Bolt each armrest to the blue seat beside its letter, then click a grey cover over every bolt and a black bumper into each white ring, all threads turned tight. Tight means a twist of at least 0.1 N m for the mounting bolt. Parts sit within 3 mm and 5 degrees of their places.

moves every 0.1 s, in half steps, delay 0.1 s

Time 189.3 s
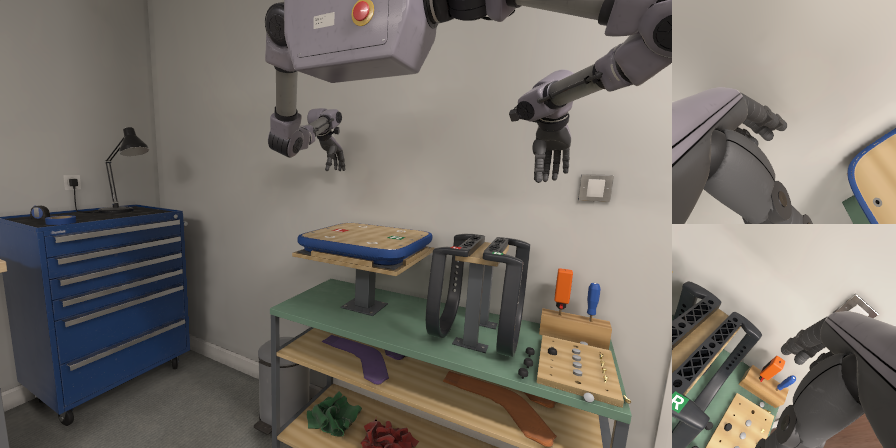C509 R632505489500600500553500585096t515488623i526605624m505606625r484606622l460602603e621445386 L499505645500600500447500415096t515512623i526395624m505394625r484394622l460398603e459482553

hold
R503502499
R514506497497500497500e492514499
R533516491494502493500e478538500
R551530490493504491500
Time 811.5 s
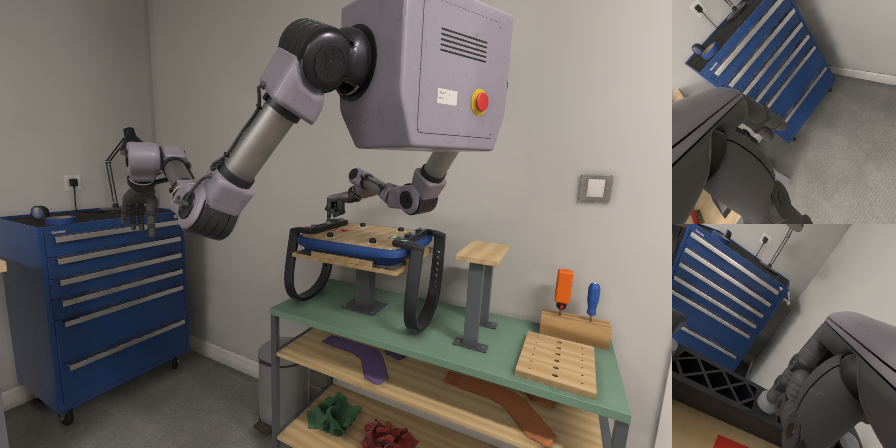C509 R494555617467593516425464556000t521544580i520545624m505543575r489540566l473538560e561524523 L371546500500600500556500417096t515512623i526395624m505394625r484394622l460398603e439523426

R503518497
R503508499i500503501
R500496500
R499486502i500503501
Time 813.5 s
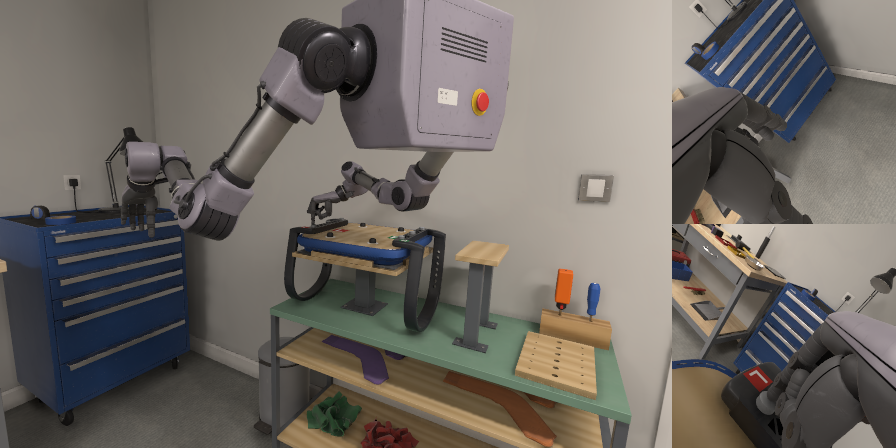C509 R479555595465594499407466513000t521544580i520547624m505543575r489540566l473538560e555521523 L371546500500600500556500417096t515512623i526395624m505394625r484394622l460398603e439523426

R510534497
R508534497
hold
R508532497i500499500
hold
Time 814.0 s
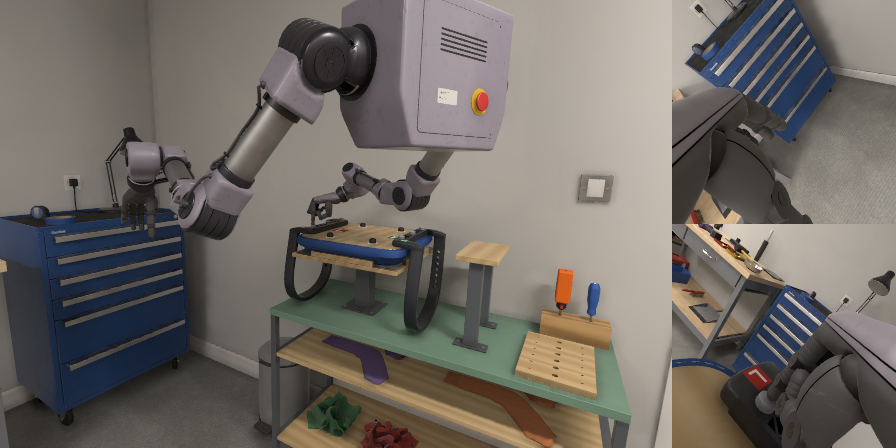C509 R479555595464593499407464512000t521544580i520548625m505543575r489540566l473538560e556521523 L371546500500600500556501417096t515512623i526395624m505394625r484394622l460398603e439523426

hold
hold
R506524496
R503516497
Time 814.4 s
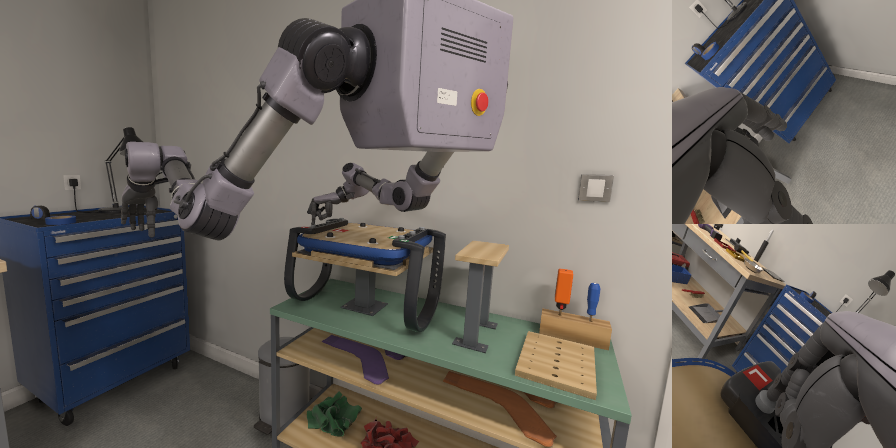C509 R479555595464593499407465512000t521544580i520548625m505543575r489540566l473538560e556521523 L371547500500600500556500417096t515512623i526395624m505394625r484394622l460398603e439523426

R501508496
R501498498
R501488498
R501478498
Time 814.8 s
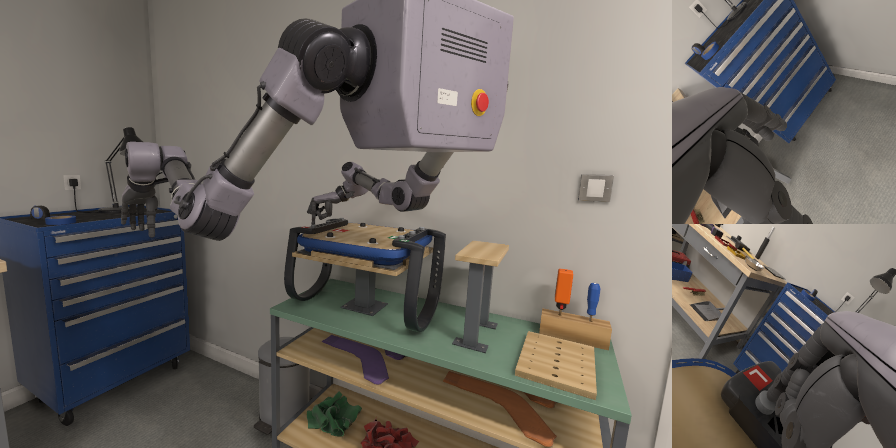C509 R480554595466594498407466513000t521544580i520546624m505543575r489540566l473538560e555521524 L371547500500600500556500417096t515512623i526395624m505394625r484394622l460398603e439523426

R508470495
R522470487500498500500
R548480471500492500500
R572490457498484499500
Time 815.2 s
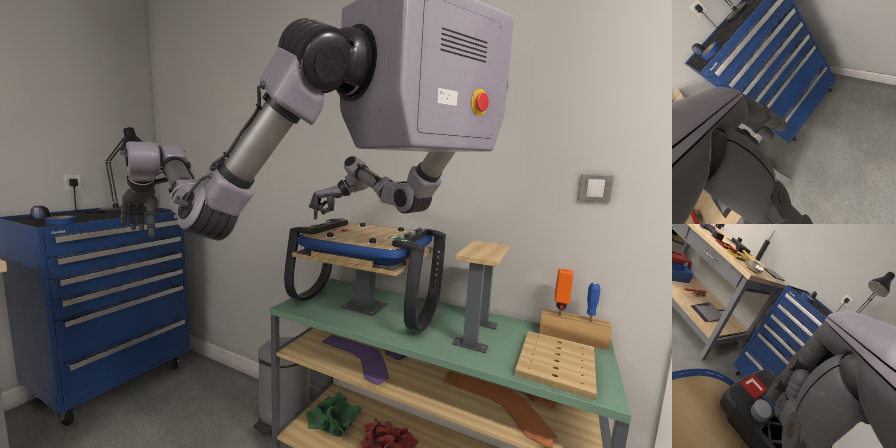C509 R484548592466594498407466511000t521544580i520546624m505543575r489540566l473538560e559524522 L371546500500600500556500417096t515512623i526395624m505394625r484394622l460398603e439523426

R587500446498480499500
R596500441500480500500
R597502439500480500500
R599502438498480499500
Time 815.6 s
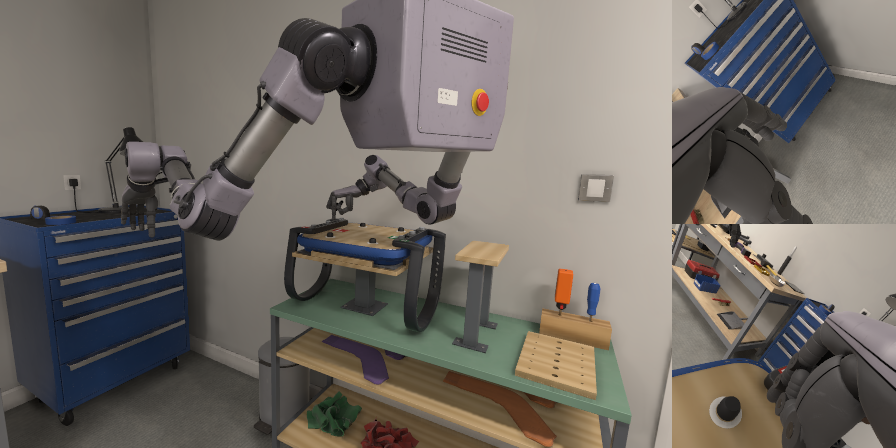C509 R504548580467594494406467498000t521544580i520546624m505543575r489540566l473538560e579530517 L371546500500600500556500417096t515512623i526395624m505394625r484394622l460398603e439523426

R598502439497480501500
R598500439497480501500
R598500439498480499500
R598500439498480499500
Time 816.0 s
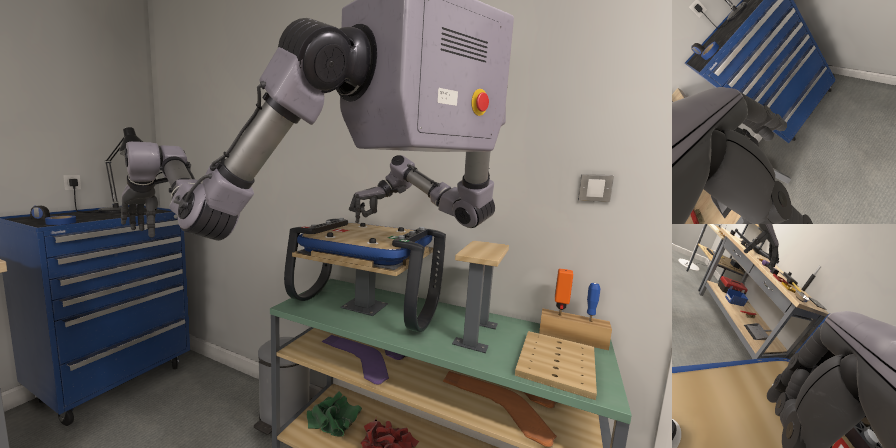C509 R524548567468594489407467485000t521544580i520546624m505543575r489540566l473538560e607528514 L371547500500600500556500417096t515512623i526395624m505394625r484394622l460398603e439523426

R598502439497480501500
R598502441497480501500
R595502442497478501500
R587506446497478501500
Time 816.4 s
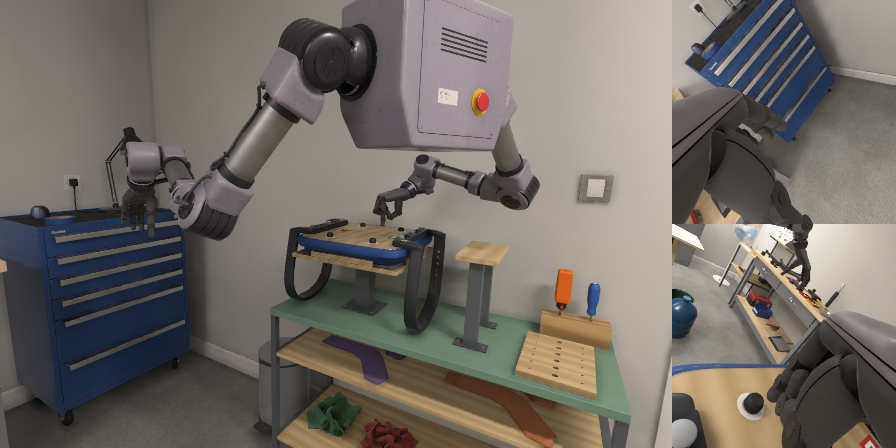C509 R545548555470594484410467472000t521544580i520546624m505543575r489540566l473538560e636510514 L371547500500600500556500417096t515512623i526395624m505394625r484394622l460398603e439523426

R565522461
R538538478500496500500
R519540490
R508532497
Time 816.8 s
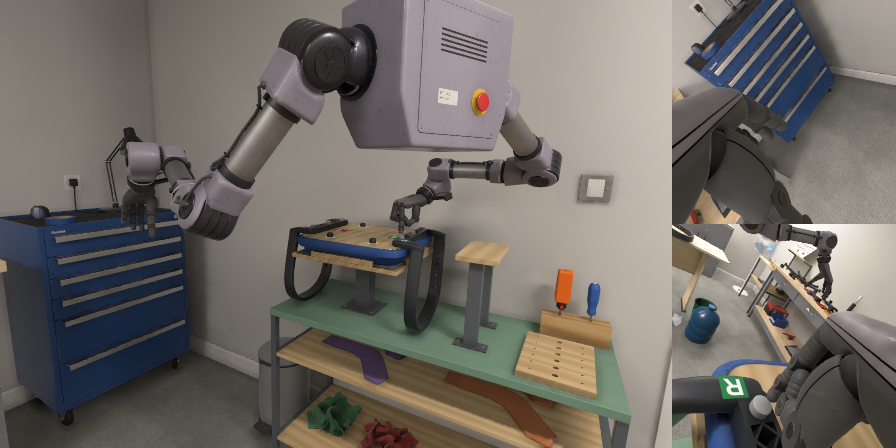C509 R554555549471594483412466467000t521544580i520546624m505543575r489540566l473538560e645500513 L371547500500600500556500417096t515512623i526395624m505394625r484394622l460398603e439523426

R504526501
R506532502i500501500
R504532500501500498500i500501500
Ri500501501
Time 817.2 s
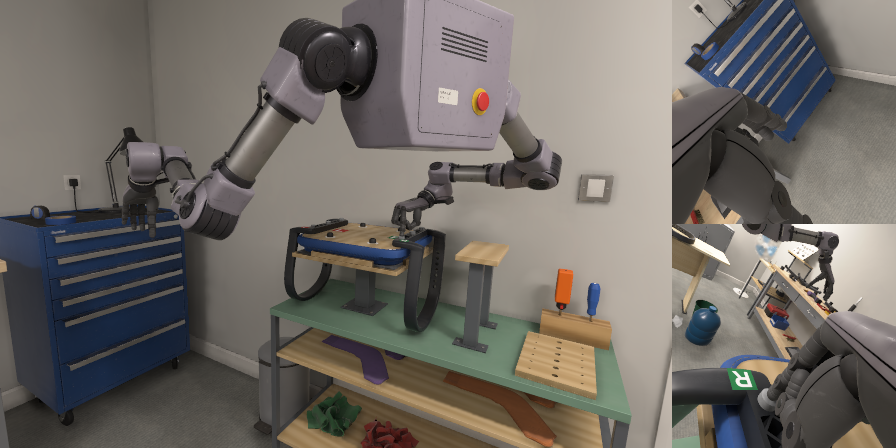C509 R555555549470593481413465466000t521544580i520548625m505543575r489540566l473538560e644501512 L371547500500600500556501417096t515512623i526395624m505394625r484394622l460398603e439523426

hold
hold
Ri500497499
Ri500498499
Ri500498499
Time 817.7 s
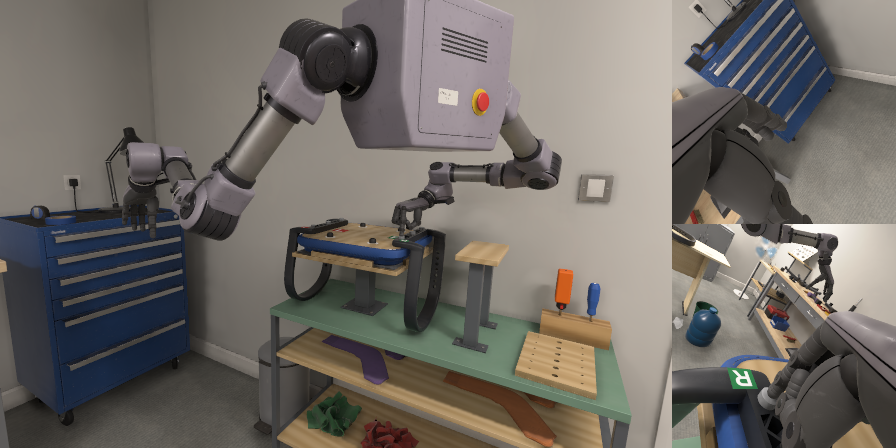C509 R555555549470593481413465466000t521544580i521550626m505543575r489540566l473538560e645501513 L371547501500600500556500417096t515512623i526395624m505394625r484394622l460398603e439523426

R499526497i500497499
R497518497i500498499
R495508496
R495498496i500498499
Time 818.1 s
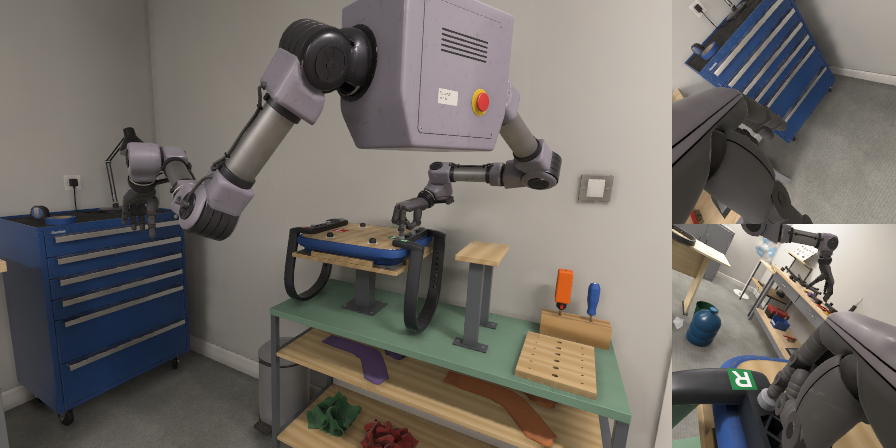C509 R555555549470594481412465466000t521544580i521549625m505543575r489540566l473538560e645501513 L371547500500600500556500417096t515512623i526395624m505394625r484394622l460398603e439523426

R496488499i500496499
R497480501i500501501
R490480505500502500500i500499500
R480486507500506500500
